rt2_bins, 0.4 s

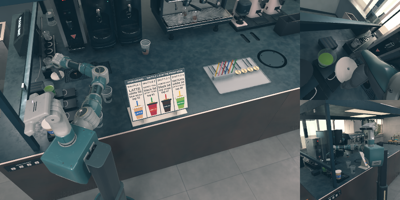R 579 -570 229, 1 1 -100, 87 -50 0, 87, tips 15 -4 124, 24 97 125, 6 97 125, -10 43 56, -22 41 51. Base. Camera -476 382 1438, 22 -60 -77, -94 -34 0

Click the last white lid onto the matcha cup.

0 142 130 100 128 128 127 65 128 128 128 128 128 128 129 129 128 128 128 128 128 128 128 128 128 128
